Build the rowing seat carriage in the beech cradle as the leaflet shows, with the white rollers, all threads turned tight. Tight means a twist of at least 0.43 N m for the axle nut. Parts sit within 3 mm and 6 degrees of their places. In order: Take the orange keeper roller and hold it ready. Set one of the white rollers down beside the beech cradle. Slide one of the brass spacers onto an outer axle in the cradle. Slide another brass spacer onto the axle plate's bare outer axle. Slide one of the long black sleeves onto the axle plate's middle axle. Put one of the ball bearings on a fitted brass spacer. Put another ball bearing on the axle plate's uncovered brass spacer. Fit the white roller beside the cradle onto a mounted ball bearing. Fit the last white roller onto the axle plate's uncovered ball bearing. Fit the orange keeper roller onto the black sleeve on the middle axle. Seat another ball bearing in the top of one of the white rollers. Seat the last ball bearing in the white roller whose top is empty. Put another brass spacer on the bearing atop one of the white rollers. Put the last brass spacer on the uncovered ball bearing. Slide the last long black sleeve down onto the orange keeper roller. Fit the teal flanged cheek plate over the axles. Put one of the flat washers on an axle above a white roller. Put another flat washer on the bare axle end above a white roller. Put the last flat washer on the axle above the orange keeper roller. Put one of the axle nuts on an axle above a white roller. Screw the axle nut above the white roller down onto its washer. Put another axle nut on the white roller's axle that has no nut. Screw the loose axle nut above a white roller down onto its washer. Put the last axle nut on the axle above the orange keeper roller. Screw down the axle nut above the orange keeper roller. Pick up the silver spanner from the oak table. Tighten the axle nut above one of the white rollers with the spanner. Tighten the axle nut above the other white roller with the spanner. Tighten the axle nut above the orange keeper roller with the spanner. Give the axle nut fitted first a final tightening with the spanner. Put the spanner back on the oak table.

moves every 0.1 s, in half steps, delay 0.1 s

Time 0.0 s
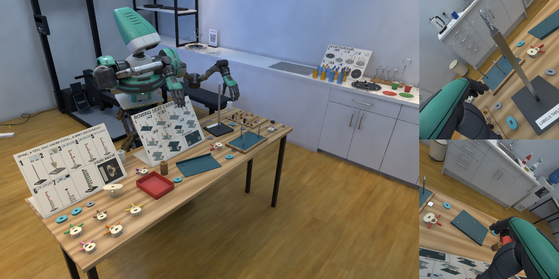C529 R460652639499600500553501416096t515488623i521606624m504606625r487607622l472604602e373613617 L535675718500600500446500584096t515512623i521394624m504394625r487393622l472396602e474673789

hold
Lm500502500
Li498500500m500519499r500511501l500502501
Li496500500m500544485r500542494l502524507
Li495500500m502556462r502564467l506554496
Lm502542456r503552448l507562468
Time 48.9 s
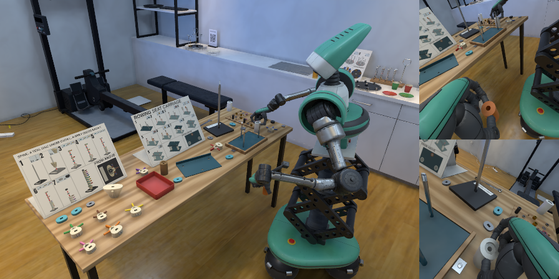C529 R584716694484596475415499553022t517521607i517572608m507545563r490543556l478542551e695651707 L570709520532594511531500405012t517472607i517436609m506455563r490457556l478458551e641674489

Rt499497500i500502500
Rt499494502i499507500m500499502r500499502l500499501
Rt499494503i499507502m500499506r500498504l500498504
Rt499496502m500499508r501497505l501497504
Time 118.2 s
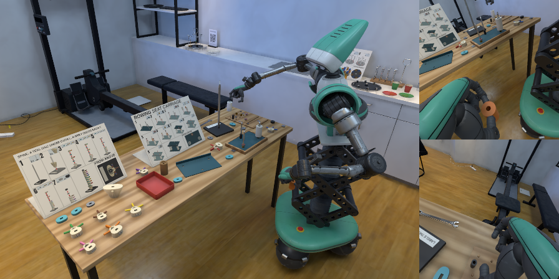C529 R548696748476594476431501572034t516513609i515580610m506544575r490541566l478539559e658626746 L602709530528594519554500416012t517472607i518436608m506455563r490457556l478458550e679675519

R478534613500520502500
R480532611502520500500
R482532603502520500500e445512484
R487536575502514502500e455512484
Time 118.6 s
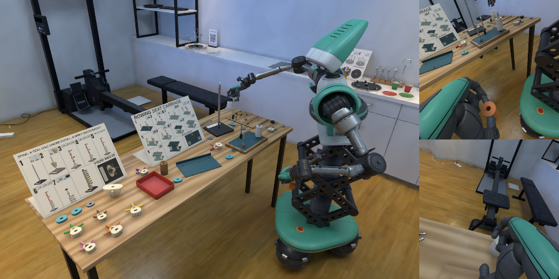C529 R544703770473594479441501581034t516513609i515580610m506544575r490541566l478539559e649629744 L602709530528594519555500416012t517472607i518436608m506455563r490457556l478458550e679675519

R492536546502508502500
R497526520
hold
R500500500500502500500
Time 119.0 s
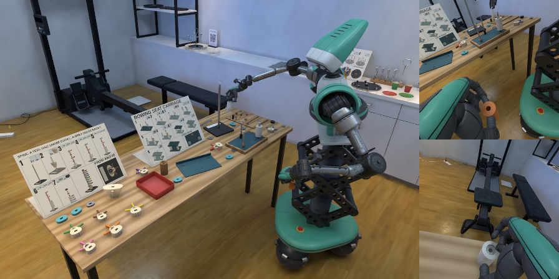C529 R542709779472594481445500584034t516513609i515580610m506544575r490541566l478539559e644631742 L602709530528594519555500416012t517472607i518436608m506455563r490457556l478458550e679675519

R500498500500502500500
hold
hold
R498512510
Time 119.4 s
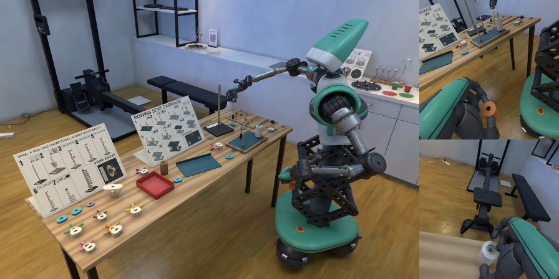C529 R542709779471594482446500584034t516513609i515580610m506544575r490541566l478539559e644631742 L602709530528594519555500416012t517472607i518436608m506455563r490457556l478458550e679675519

R499524520
R499528518
R498522510
R500522506
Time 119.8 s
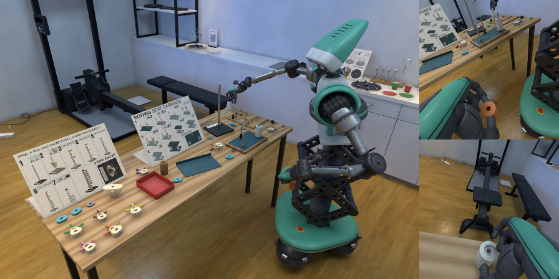C529 R542714782471594481446500584034t516513609i515580610m506544575r490541566l478539559e641634740 L602709530528594519555500416012t517472607i518436608m506455563r490457556l478458550e679675519

R500520502
R500512500
R500506500 Lt501493497
hold
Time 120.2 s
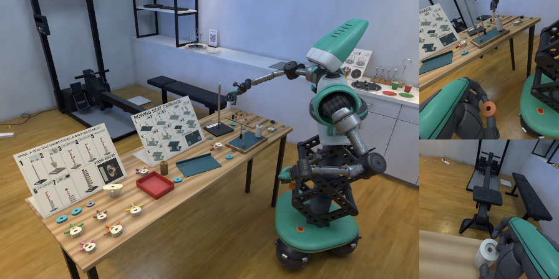C529 R542716782471594482446500584034t516513609i515580610m506544574r490541566l478539559e640636740 L602709530528594519554500416012t517472607i518436608m506455563r490457556l478458551e679675519

Rt501503498i501498498
Rt501506497i501495497
hold
Rt500504499i500496499
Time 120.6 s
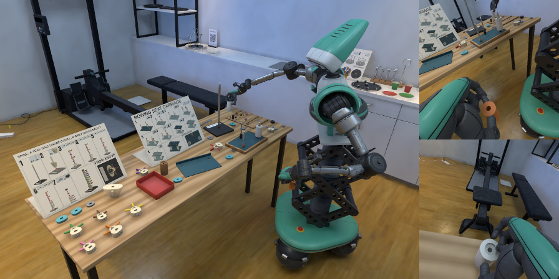C529 R542716782471594482446500584028t516517607i516577608m506543573r490541566l478539559e640636740 L602709530528594519555500416012t517472607i518436608m506455563r490457556l478458550e679675519

Rt500504500i500495500
Rt500499500
Rt500499500i501495501
Ri501495501
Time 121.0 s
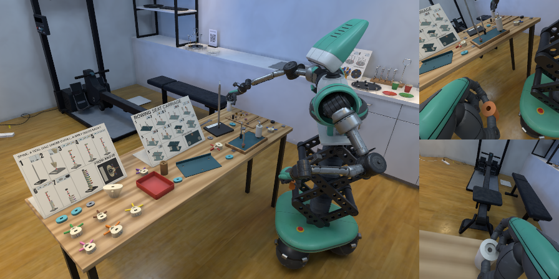C529 R542716782471594482446500584024t516518607i517572607m506544574r490541566l478539559e640636740 L602709530528594519555500416012t517472607i518436608m506455563r490457556l478458550e679675519

Rt500502499i500498499r500500499
Rt500507499i500496498m500500498r500500497l500500498
Rt501510498i501493496m500500497l501500497
Ri501492497m500500497r500500497
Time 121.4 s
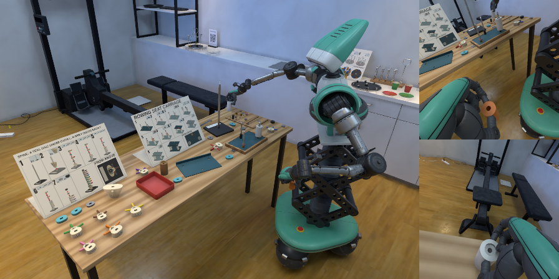C529 R542716782471594482446500584022t516519606i517570607m506544572r490541564l478539558e640636740 L602709530528594519555500416012t517472607i518436608m506455563r490457556l478458550e679675519

Rt501510498i502490497m500500497r500500497l501501498
Rm500500497l501500498
Rt500510497m500500497r500500497l500500498
Rm500500497l500500498
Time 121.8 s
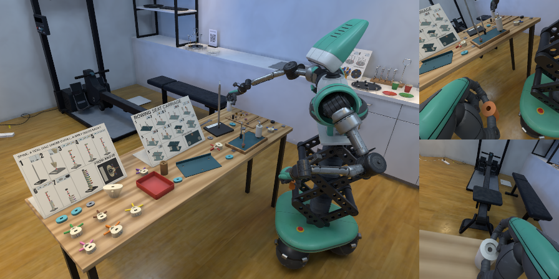C529 R542716782471594482446500584021t517521607i517570608m506544568r490541561l479540555e640636740 L602709530528594519554500416012t517472607i518436608m506455563r490457556l478458550e679675519

Rm500500497r499500497l500500498
hold
Rm500500497r500501497l500501498
hold
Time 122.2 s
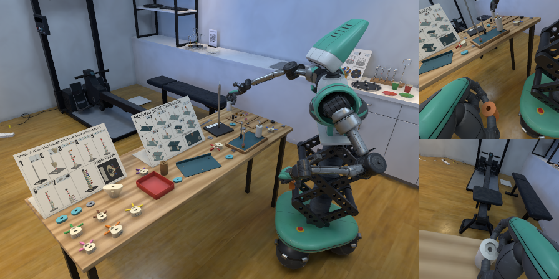C529 R542716782471594482446500584021t517521607i518570608m506544565r490540558l479540553e640636740 L602709530528594519555500416012t517472607i518436608m506455563r490457556l478458550e679675519

hold
R502484494m500501499r499501499l500501499
R503466486
R509454464
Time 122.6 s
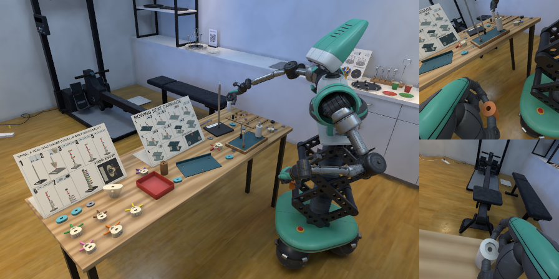C529 R542714781471594482446500584021t516521607i517570608m506544563r490542556l478542551e642634741 L602709531529594519555500416012t517472607i518436608m506455563r490457556l478458551e679675519

R516456435500498500500t501506498i501492497r500501499
R521462405t501507498
R524466387t501508497i501490496
R524468377498498500500t500509497i501489496
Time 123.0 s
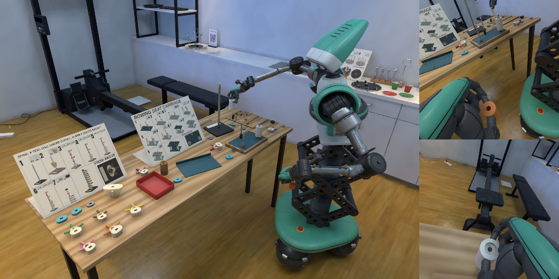C529 R546706764471594482446499584022t517521607i517570608m506545563r490543556l478542551e652628745 L602709530528594519555500416012t518472607i518436608m506455563r490457556l478458551e679675519

R526466375
R525466373
R525464373t501509497e508488502
R526466375
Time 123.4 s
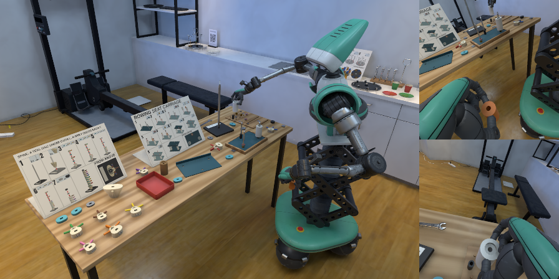C529 R551699739471594482445499584021t516521607i517570608m506545563r490543556l478542551e658627746 L602709530528594519555500416012t518472607i518436608m506455563r490457556l478458550e679675519

R526466375500500498500
R525468373
R523466373498502498500
R523466373498504498500e449482486
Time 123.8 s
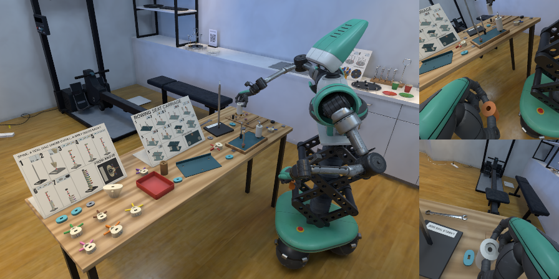C529 R556692713471594482446499584022t517521607i517570608m506545563r490543556l478542551e654625745 L602709530528594519554500416012t518472607i518436608m506455563r490457556l478458550e679675519

R523466373e439478480
R525466373500504498500e427478473
R525466373e419480463
R523466373500504498500e410480451
